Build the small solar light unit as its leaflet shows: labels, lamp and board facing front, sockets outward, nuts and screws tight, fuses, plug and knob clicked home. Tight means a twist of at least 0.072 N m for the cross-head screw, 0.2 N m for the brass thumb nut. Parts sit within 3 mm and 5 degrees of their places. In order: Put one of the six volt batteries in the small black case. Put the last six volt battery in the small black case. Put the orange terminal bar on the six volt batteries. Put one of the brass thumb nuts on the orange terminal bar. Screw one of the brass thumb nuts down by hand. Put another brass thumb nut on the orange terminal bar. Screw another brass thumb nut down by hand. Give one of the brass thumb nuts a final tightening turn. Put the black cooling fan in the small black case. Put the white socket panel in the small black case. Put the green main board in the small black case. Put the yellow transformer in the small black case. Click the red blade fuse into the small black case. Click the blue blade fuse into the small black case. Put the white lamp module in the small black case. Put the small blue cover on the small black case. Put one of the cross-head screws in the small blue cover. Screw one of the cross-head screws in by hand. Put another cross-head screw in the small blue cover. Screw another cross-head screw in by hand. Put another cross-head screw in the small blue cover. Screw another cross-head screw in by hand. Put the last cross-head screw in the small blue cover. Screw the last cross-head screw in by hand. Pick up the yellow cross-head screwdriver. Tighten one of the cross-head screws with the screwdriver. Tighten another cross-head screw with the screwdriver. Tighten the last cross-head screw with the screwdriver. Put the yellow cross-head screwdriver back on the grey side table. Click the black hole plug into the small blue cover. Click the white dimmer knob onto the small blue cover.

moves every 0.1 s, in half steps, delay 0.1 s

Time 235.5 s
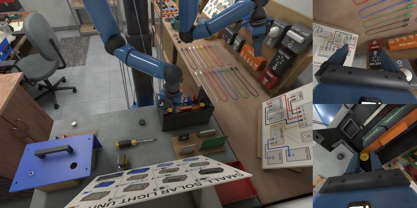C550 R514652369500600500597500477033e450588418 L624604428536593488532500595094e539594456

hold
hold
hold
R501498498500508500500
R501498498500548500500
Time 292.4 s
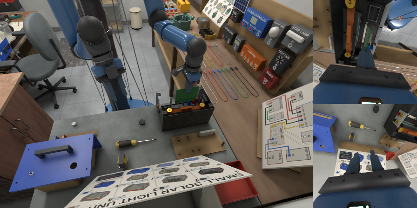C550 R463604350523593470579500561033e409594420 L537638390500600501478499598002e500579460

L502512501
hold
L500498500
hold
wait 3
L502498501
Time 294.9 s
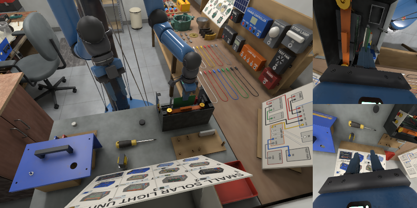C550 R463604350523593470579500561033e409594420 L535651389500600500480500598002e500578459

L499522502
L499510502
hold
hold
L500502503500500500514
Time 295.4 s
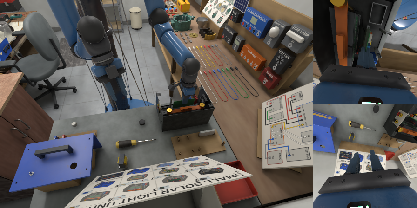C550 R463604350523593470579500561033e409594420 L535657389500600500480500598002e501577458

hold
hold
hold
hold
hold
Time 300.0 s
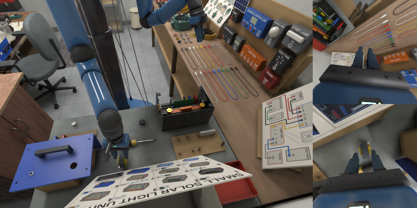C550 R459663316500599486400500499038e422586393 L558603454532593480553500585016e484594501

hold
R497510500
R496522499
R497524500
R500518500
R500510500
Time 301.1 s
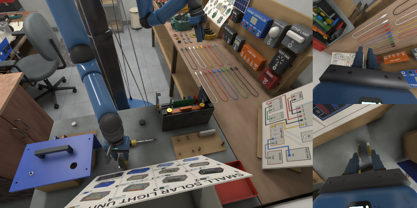C550 R458668316500599486400500499038e422586392 L558603454532593480553500585016e484594501

hold
hold
hold
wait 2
R500482500
R503460503498500499500
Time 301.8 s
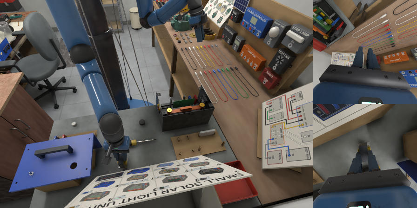C550 R458668317500599487400500499022e422586392 L558603454532593480553500585016e484594501

R511428509494506498500
R517404523493512496500
R530398539491520492500
R543410555491530489500
R554428569493538486500
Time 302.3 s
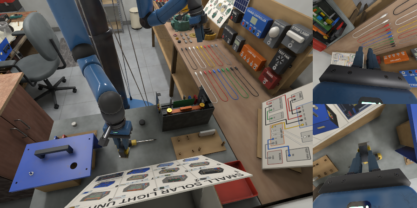C550 R464646323503598480401505511022e419589401 L558603454532593480553500585016e484594501

R563444577496542483500
R568458584499546483500
R570468591501548483500
R570470594506548484500
R570472594512548486500
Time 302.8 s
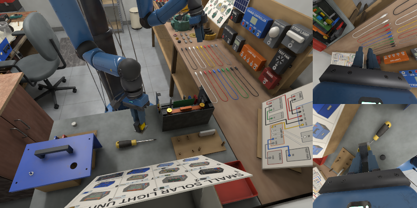C550 R481634346508597476416519551022e418592412 L559604454532593480553500585016e484594501

R568472592513548490500
R568472592515548495500
R567472594517550501500
R566472595518550507500
R564478591514548512500
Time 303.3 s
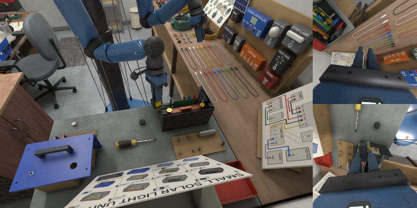C550 R500627372502599487450512585022e427590414 L558603454532593480553500585016e484594501

R558488583511544515500
R542506565510534513500
R529524546507524511500
R515528526503514508500
R504522511
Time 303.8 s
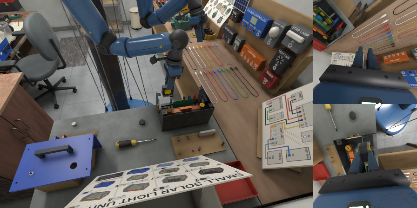C550 R512629390487599497479500598022e443585414 L559604454532593480553500585016e484594501

R499510502500502500500
R500502500
hold
hold
hold
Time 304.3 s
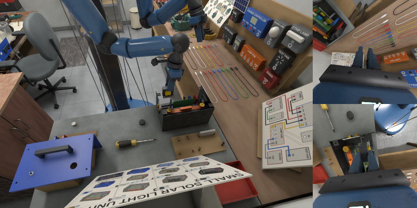C550 R512632390487599497481500598022e444584414 L558603454532593480553500585016e484594501

R497514500
R497532500
R498550499
R500562500
R498566499
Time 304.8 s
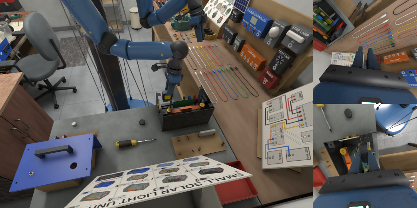C550 R512641390487599497481500598022e443584414 L558603454532593480553500585016e484594501

R498564499499500502500
R497554500
R496544502
R494538500
R494536500
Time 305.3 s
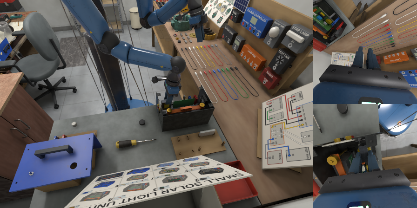C550 R512658390486599497481500598022e444584414 L559604454532593480553500585016e484594501

R494530500
R494522500
R497516500
R499514502
R500512500
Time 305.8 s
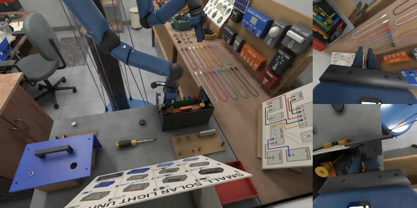C550 R511666390486599497481500598022e445583413 L559604454532593480553500585016e484594501

R500510500
R500506500
hold
hold
hold
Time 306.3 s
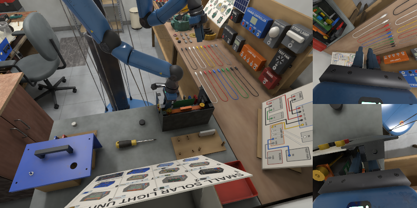C550 R511668390486599497481500598022e447583413 L558603454532593480553500585016e484594501

R499504502500500500510
R499504502500500500506
hold
hold
hold
hold
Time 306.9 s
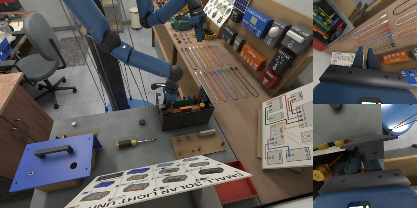C550 R511668390486599497481500598028e447583413 L558603454532593480553500585016e483594501

R500500500
R500484500
R500460500
R498428499
R497404500
R491396498
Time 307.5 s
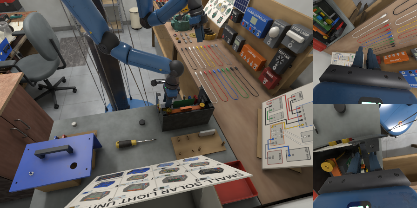C550 R511659390486599497481500598028e443584414 L559604454532593480553500585016e484594501

R481402494500500500516
R458428485
R436460477
R411494469501500498500
R395518463
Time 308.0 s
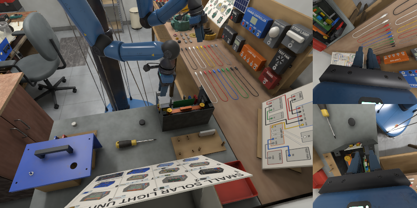C550 R502637387487599497481501598028e434588415 L559604454532593480553500585016e484594501

R386528461501500498500
R386528461500500497500
R389530463500500497500
R392530463500500497500 L502500501
R391530462
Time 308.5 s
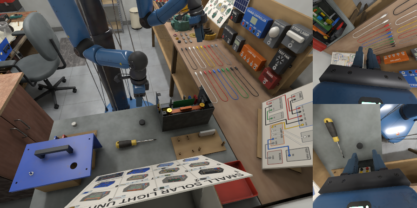C550 R472643376491600498481500598044e411594421 L558603454532593480553500585016e484594501

R389530461501500498500
R389530461500500497500
R389530461
R389530461498500499500
R391530462500500497500
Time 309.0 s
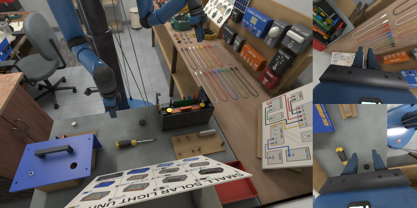C550 R441652366494600499481500598044e400594433 L559603454532593480553500585016e484594501

R389528461
R389530461500498500500
R389530461500498497500
R389530461
R387530459500500500500
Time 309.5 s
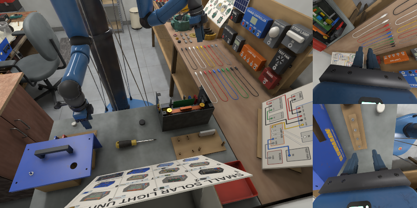C550 R410660355498600500480500598044e404594435 L559604454532593480553500585016e484594501

R392528460500500500500
R402524464498500499500
R418522470
R442516479500500500500
R464508487
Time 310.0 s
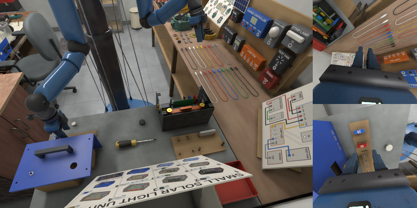C550 R385667346500600500480500598044e404594422 L559603454532593480553500585016e484594501

R484502494
R496500499
hold
hold
hold
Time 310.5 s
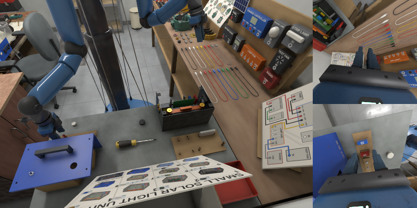C550 R378668344500600500480500598044e402594419 L559604454532593480553500585016e484594501

hold
R497514497
R497526497500498500500
R498528499
R500524500
R499514502
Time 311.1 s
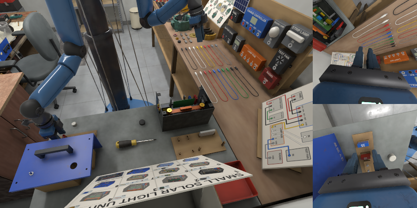C550 R378673344500600500479500598044e402594417 L559603454532593480553500585016e484594501

hold
hold
R502500501500500500460
R500500500500500500460
R500500500500500500460
hold
